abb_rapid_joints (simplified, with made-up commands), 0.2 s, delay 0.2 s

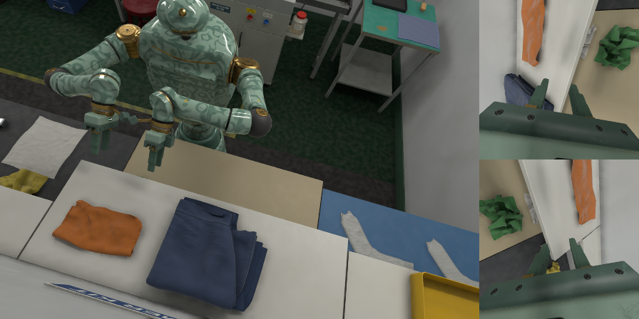R joints 93 30 -60 114 103 -133 26, 540 -125 406, 69 1 -72, 72 0 69, 40. L joints 113 24 -84 108 102 -112 28, 539 63 403, 69 0 -73, -73 0 -69, 41. Torso joints 343. Base. Camera 848 350 1198, -46 -3 -89, -26 96 10
T_ROB_R: MoveAbsJ [93.4,30.5,-60.2,113.8,102.6,-132.8,26.2], v10, fine, tool0;
T_ROB_R: g_MoveTo 39.6;
T_ROB_L: MoveAbsJ [113.3,24.4,-84.4,107.6,101.8,-111.8,28.0], v10, fine, tool0;
T_ROB_L: g_MoveTo 41.2;
Set_torso [343.3];
Set_base [0.0,0.0,0.0];

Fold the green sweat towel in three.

T_ROB_R: MoveAbsJ [98.8,33.4,-63.9,119.8,111.4,-134.4,34.4], v150, fine, tool0;
T_ROB_R: g_MoveTo 42.6;
T_ROB_L: MoveAbsJ [117.6,25.5,-85.9,113.1,108.8,-114.1,34.2], v150, fine, tool0;
